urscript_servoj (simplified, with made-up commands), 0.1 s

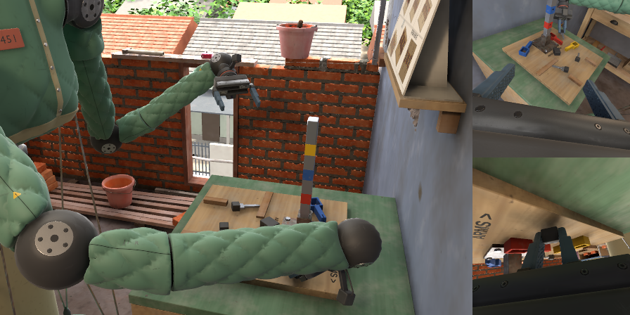R joints 54 12 -63 58 -90 99 73, 802 53 43, -57 34 -75, -52 -86 0, 23. L joints -16 18 47 128 -90 91 -52, 467 503 251, 62 -67 -41, -73 -68 -1, 110. Torso joints 839. Camera 970 -678 652, -36 83 -42, 92 40 1
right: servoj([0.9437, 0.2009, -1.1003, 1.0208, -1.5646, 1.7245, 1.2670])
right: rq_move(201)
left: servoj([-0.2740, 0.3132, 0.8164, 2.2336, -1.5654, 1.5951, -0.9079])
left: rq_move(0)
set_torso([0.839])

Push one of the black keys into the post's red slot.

right: servoj([0.9553, 0.2260, -1.0922, 1.0916, -1.5437, 1.7501, 1.3158])
right: rq_move(255)
